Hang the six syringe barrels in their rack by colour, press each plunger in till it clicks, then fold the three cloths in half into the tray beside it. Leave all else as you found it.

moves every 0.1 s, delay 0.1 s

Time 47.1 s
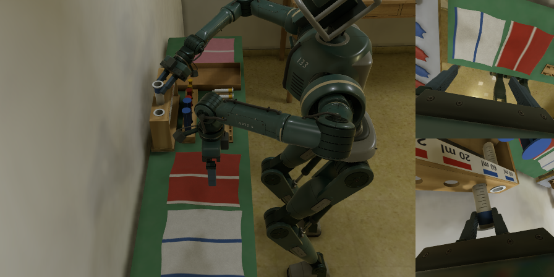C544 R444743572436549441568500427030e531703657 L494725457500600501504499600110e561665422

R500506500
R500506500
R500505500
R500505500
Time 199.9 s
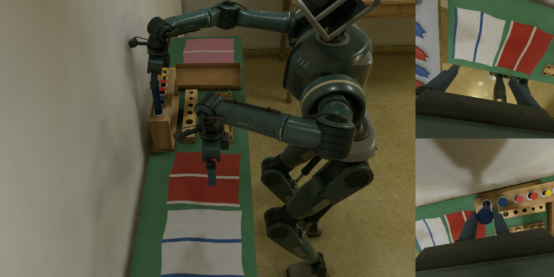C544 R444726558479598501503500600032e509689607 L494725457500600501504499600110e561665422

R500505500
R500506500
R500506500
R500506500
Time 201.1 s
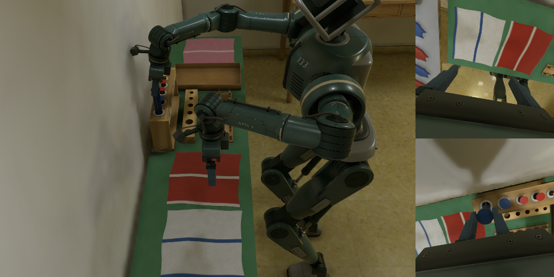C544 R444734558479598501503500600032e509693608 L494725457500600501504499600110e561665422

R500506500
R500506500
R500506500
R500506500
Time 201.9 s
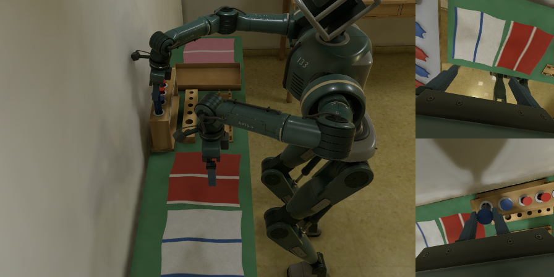C544 R444738558479598501503500600032e509695609 L494725457500600501504499600110e561665422

R500506500
R500506500
R500506500
R500506500
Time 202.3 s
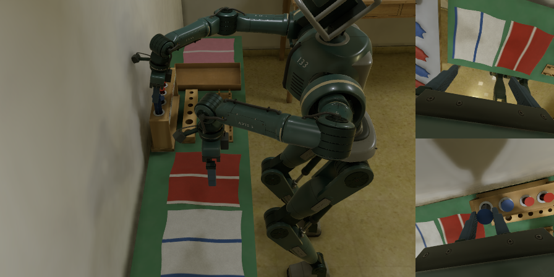C544 R444741558479598501503500600032e509696609 L494725457500600501504499600110e561665422

R500505500
R500505500
R500505500
R500506500
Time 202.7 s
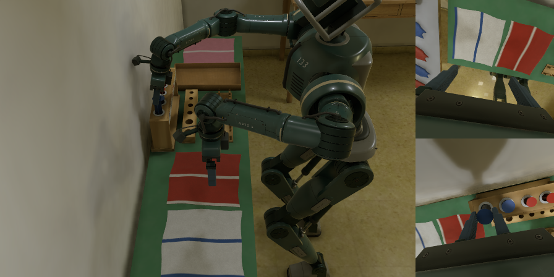C544 R444743558479598501503500600032e509697610 L494725457500600501504499600110e561665422

R500506500
R500506500
R501506500
R501506500
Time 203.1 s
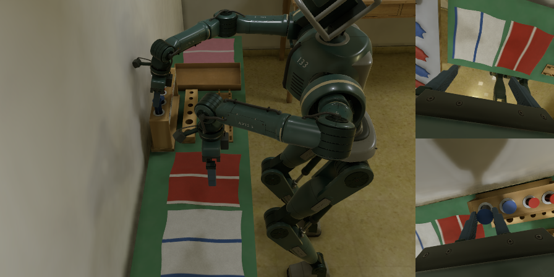C544 R444746558479598501503500600032e509699610 L494725457500600501504499600110e561665422

R500505500
R499505500
R500506500
R500506500
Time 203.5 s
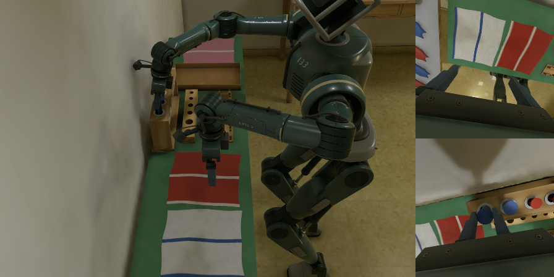C544 R444748558479598501503500600032e509700610 L494725457500600501504499600110e561665422

R500506500
R500506500
R500506500
R500505500
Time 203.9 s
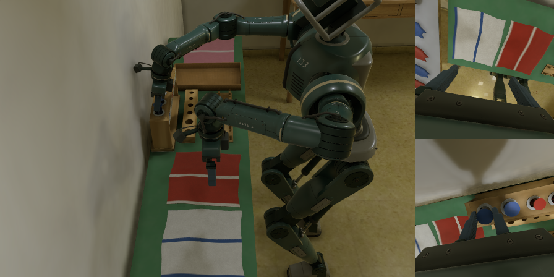C544 R444751558479598501503500600032e509701610 L494725457500600501504499600110e561665422

R500505500
R500505500
R500506500
R500506500
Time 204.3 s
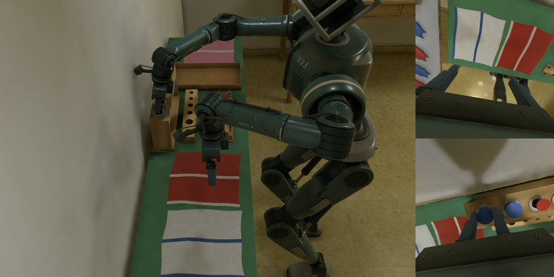C544 R444753558479598501503500600032e509702610 L494725457500600501504499600110e561665422

R500506500
R500506500
R500500500
hold
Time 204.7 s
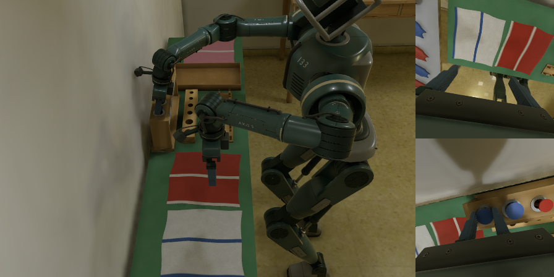C544 R444754558479598501503500600032e509703610 L494725457500600501504499600110e561665422

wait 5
R500501500
R500502500
R500503500
R500504500
R500505500
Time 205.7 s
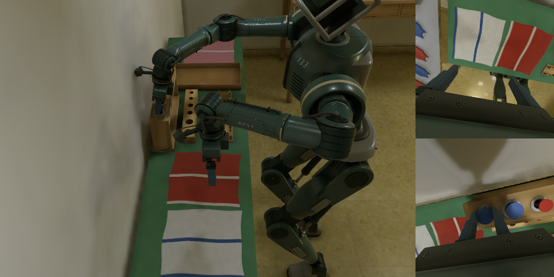C544 R444754558479598501503500600032e509703610 L494725457500600501504499600110e561665422

R500506500
R500507500
R500508500
R500509500
R500509500
R500510500
R500511500
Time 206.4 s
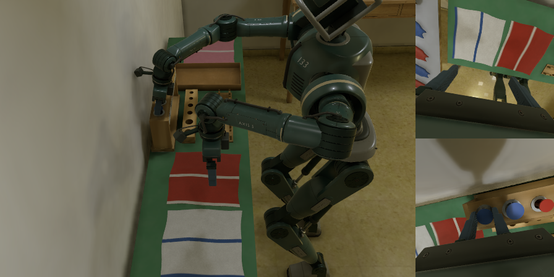C544 R444754558478598501503500600032e509703610 L495725457500600501504499600110e561665422

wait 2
R500508501
R500506501
R500503500
R500501500
R500499500
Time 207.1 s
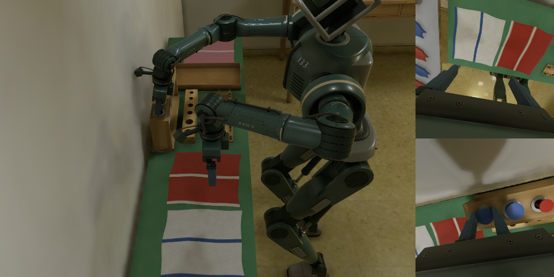C544 R444754558479598501503500600032e509703610 L494725457500600501504499600110e561665422

R500497501
hold
R500498500
hold
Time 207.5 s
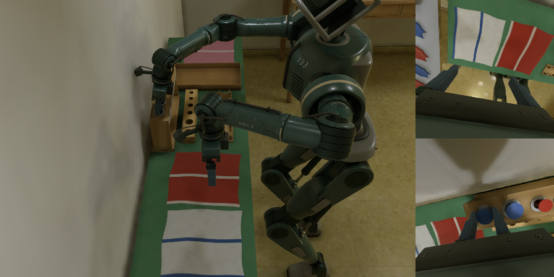C544 R444754558479598501503500600032e509703610 L494725457500600501504499600110e561665422

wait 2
L500500497500499500500
L500501493500498501500
L501502489500497502500
L501503485501495502500
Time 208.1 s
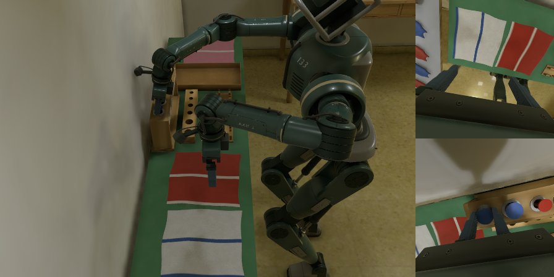C544 R444754558479598501503500600032e509703610 L494725456500600501502499600110e562666422

L501504481501494502500e512509492
L502506478501493503500e515511491
L503508476501492503500e516517489
L503511476502492503500e515522488
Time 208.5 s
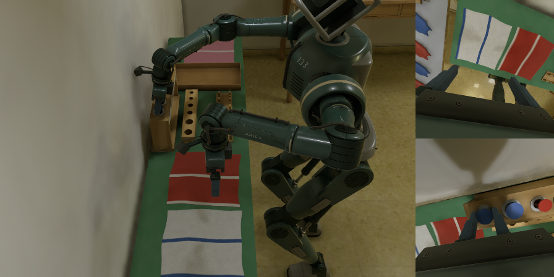C544 R444754558479598501503500600032e509703610 L495726448496600502494498600110e567670418

L503514477503492503500e515525488
L502518479503492503500e512529489
L501522483504493503500e510533490
L499526488504494502500e506535492
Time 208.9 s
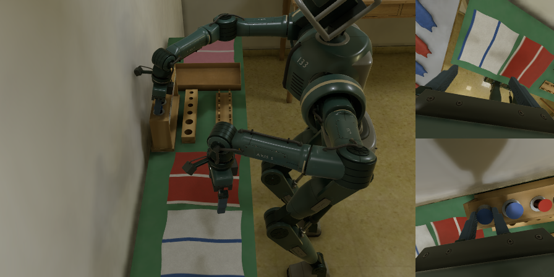C544 R444754558479598501503500600032e509703610 L497732438491599505482493598110e573681413

L496528495505495502500e501540494
L492530503505496502500e496540496
L488532512505498502500e490542499
L485534521506499501500e484542503
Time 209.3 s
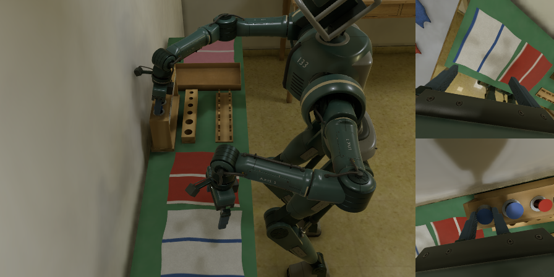C544 R444754558479598501503500600032e509702610 L494745436486598512475484595110e573702411

L482536532508500499500e475542508
L479536542510501496500e469539512
L479535550510502494500e464533516
L480532555509503494500e461528520
